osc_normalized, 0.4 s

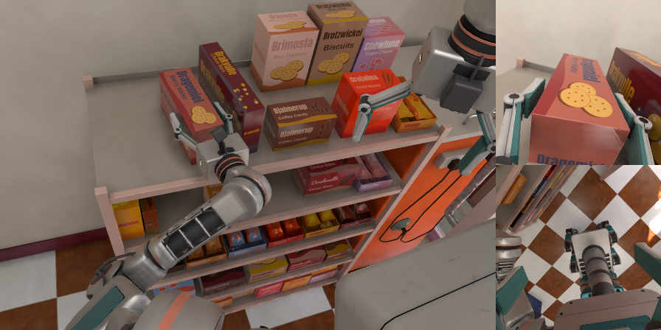R 416 48 595, 0 0 -100, 0 -100 0, 144. L 593 458 355, 71 70 -8, 71 -71 0, 95. Camera -32 196 998, 63 12 -77, 31 -94 11

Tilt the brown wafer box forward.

[0.000, 0.000, 0.000, 0.000, 0.000, 0.000, -1.00, -0.047, -0.041, 0.000, 0.000, 0.000, 0.000, -0.32]
